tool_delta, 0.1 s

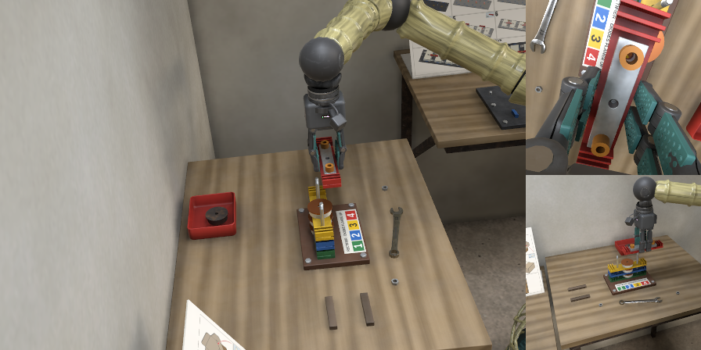R 56 774 1182, 0 100 0, -100 0 -3, 38. Camera 951, -6 56 83, 99 11 0

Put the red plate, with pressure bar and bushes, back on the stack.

R536517503500501499490
